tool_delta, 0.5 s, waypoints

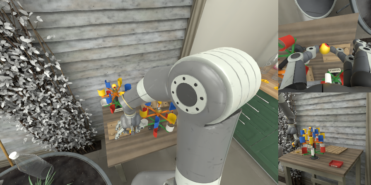R -45 674 374, 1 100 0, -99 1 -11, 30, tips 0 -28 176, 30 97 176, 0 25 178, -30 97 176. Base. Camera 841, 0 68 74, 100 0 0

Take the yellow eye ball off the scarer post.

R500502597499499496485t500533485i500500500m500454475r500500500 B500500500
